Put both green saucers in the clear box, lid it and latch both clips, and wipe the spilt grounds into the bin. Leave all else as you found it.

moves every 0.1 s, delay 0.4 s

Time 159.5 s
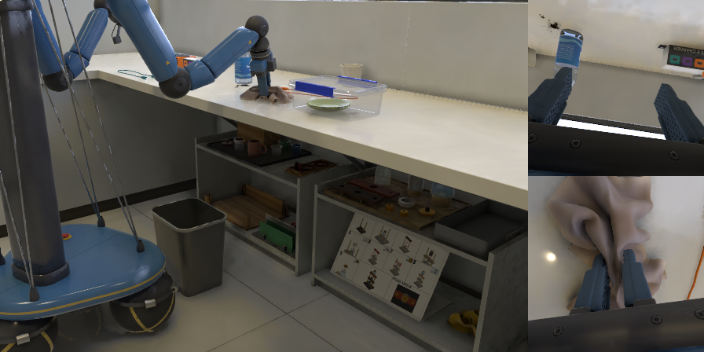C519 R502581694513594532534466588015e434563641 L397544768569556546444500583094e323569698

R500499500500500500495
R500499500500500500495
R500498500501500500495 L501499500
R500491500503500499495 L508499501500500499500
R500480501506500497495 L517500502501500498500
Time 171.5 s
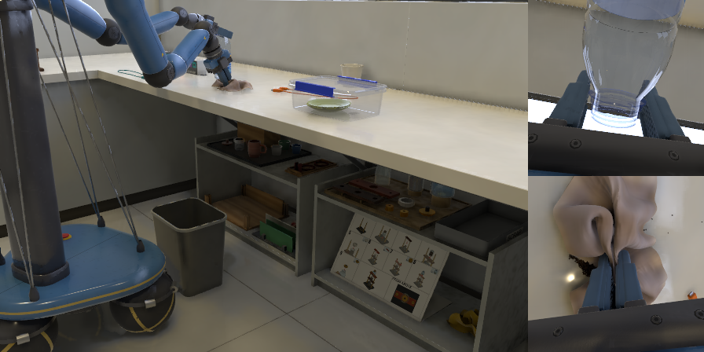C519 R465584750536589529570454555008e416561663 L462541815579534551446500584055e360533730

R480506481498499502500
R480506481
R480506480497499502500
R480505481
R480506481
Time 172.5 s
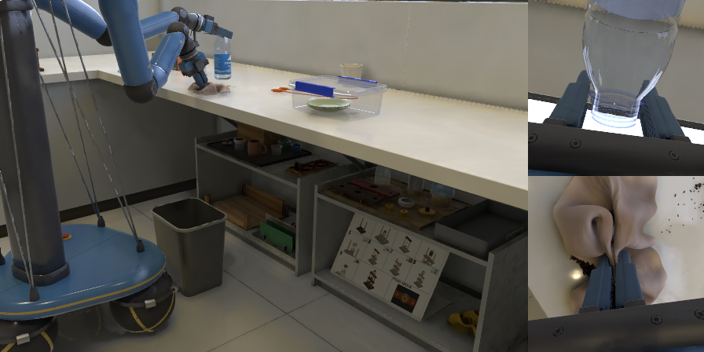C519 R444584731535589530569454556008e405569645 L462542815579534551446500584055e360533730

R479505482
R480505483
R480506483
R480505483498501501500
R480505483
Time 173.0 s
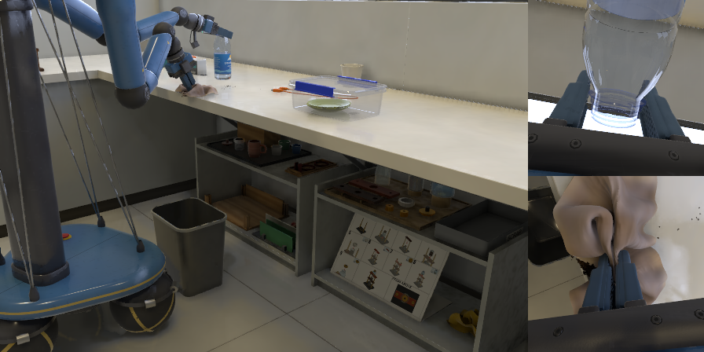C519 R434584722535589530569454556008e401572636 L462542815579534551446500584055e360533730

R481502485
R485494488500500500500
R494478495504500495500
R503463503507500491500
R508456506509500489500
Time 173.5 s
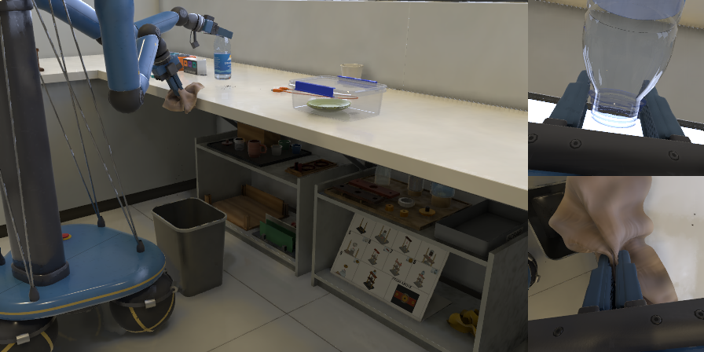C519 R423586713535589528570455556008e399573627 L463542815579534551446500584055e360533730

R509457507509500489500
R506467505507500491500
R504478503505501494500
R502489501
hold
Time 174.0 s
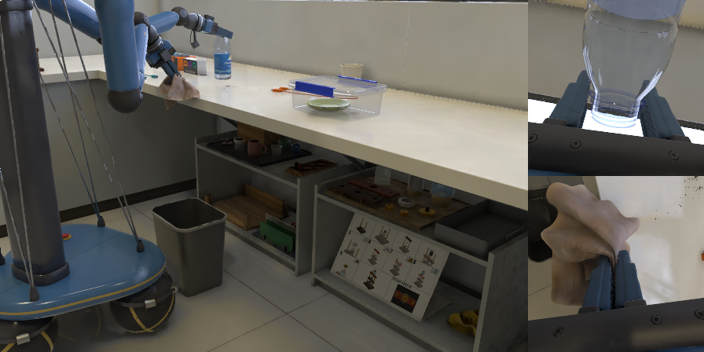C519 R424567714548579539562438549008e399572630 L463542815579534551446500584055e360533730

R500499500500499499500
hold
hold
hold
hold
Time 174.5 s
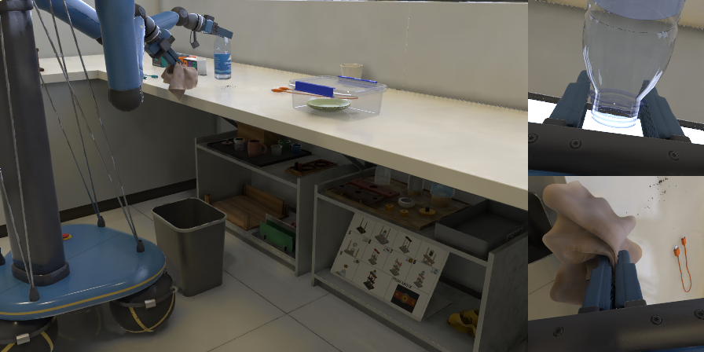C519 R425561715552575542558433547008e398572633 L463542815579534551446500584055e360533730

hold
hold
hold
hold
hold
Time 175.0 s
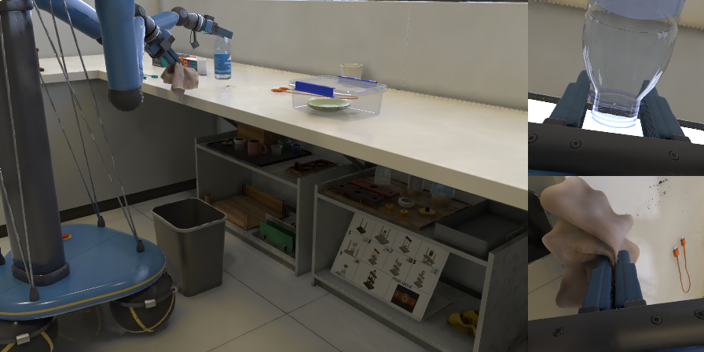C519 R425561715552575542558433547008e398572632 L463542815579534551446500584055e360533730

hold
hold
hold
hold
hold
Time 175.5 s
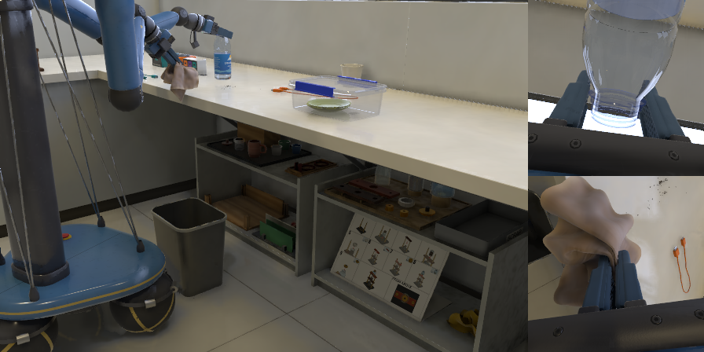C519 R425561715552575542558433547008e398572632 L463542815579534551446500584055e360533730

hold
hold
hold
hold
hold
